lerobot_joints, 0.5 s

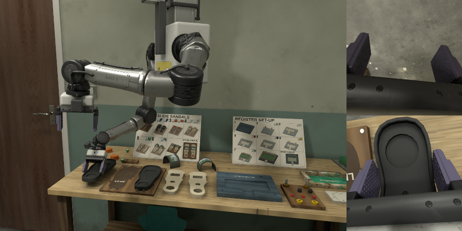R joints 5 7 -27 77 41 -48 128, 445 -39 60, 32 58 -75, 88 -48 0, 78. L joints 49 57 -49 100 72 -93 115, 518 371 385, 6 -8 -100, -99 13 -7, 94. Torso joints 595. Base. Camera 548 1230 576, -38 -91 -19, -92 38 1
{"right_j1.pos": 5.2, "right_j2.pos": 6.9, "right_j3.pos": -26.7, "right_j4.pos": 77.0, "right_j5.pos": 40.9, "right_j6.pos": -47.7, "right_j7.pos": 128.0, "right_grip.pos": 83, "left_j1.pos": 48.9, "left_j2.pos": 57.4, "left_j3.pos": -48.7, "left_j4.pos": 99.6, "left_j5.pos": 72.0, "left_j6.pos": -93.0, "left_j7.pos": 115.4, "left_grip.pos": 100, "t1.pos": 594.6, "forward.pos": 0.0, "left.pos": 0.0, "turn_left.pos": 0.0}

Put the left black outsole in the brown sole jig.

{"right_j1.pos": -7.5, "right_j2.pos": 3.3, "right_j3.pos": -28.9, "right_j4.pos": 89.7, "right_j5.pos": 27.6, "right_j6.pos": -47.9, "right_j7.pos": 135.2, "right_grip.pos": 73, "left_j1.pos": 48.8, "left_j2.pos": 57.3, "left_j3.pos": -48.7, "left_j4.pos": 99.6, "left_j5.pos": 72.0, "left_j6.pos": -93.0, "left_j7.pos": 115.4, "left_grip.pos": 100, "t1.pos": 595.0, "forward.pos": -0.1, "left.pos": 0.1, "turn_left.pos": 0.0}
